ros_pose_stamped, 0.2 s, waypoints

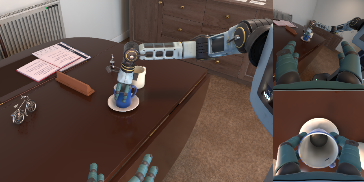R 447 -538 67, 22 -4 -97, -23 -97 -1, 56, tips 19 -36 130, 19 36 131, -19 43 131, -19 -43 131. L 504 44 296, -31 -95 -7, -89 27 38, 112, tips 19 66 131, 19 -66 131, -19 -66 131, -19 66 131. Camera 530 383 764, -13 -79 -60, -99 16 0
right_pose: {position: {x: 0.4470, y: -0.5381, z: 0.0668}, orientation: {x: 0.987, y: -0.116, z: 0.113, w: 0.008}}
right_gripper: {position: 0.0559}
right_thumb: {thumb_x: 0.0191, thumb_y: -0.0360, thumb_z: 0.1305}
right_index: {index_x: 0.0186, index_y: 0.0361, index_z: 0.1311}
right_middle: {middle_x: -0.0186, middle_y: 0.0433, middle_z: 0.1313}
right_ring: {ring_x: -0.0186, ring_y: -0.0429, ring_z: 0.1313}
left_pose: {position: {x: 0.5039, y: 0.0441, z: 0.2962}, orientation: {x: 0.536, y: -0.499, z: 0.284, w: 0.620}}
left_gripper: {position: 0.1117}
left_thumb: {thumb_x: 0.0186, thumb_y: 0.0661, thumb_z: 0.1310}
left_index: {index_x: 0.0186, index_y: -0.0662, index_z: 0.1310}
left_middle: {middle_x: -0.0186, middle_y: -0.0662, middle_z: 0.1310}
left_ring: {ring_x: -0.0186, ring_y: 0.0662, ring_z: 0.1310}

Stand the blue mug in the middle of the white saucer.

right_pose: {position: {x: 0.4470, y: -0.5379, z: 0.0665}, orientation: {x: 0.987, y: -0.116, z: 0.112, w: 0.008}}
right_gripper: {position: 0.0633}
right_thumb: {thumb_x: 0.0191, thumb_y: -0.0410, thumb_z: 0.1305}
right_index: {index_x: 0.0186, index_y: 0.0401, index_z: 0.1311}
right_middle: {middle_x: -0.0186, middle_y: 0.0473, middle_z: 0.1313}
right_ring: {ring_x: -0.0186, ring_y: -0.0469, ring_z: 0.1312}
left_pose: {position: {x: 0.5041, y: 0.0440, z: 0.2961}, orientation: {x: 0.535, y: -0.499, z: 0.284, w: 0.620}}
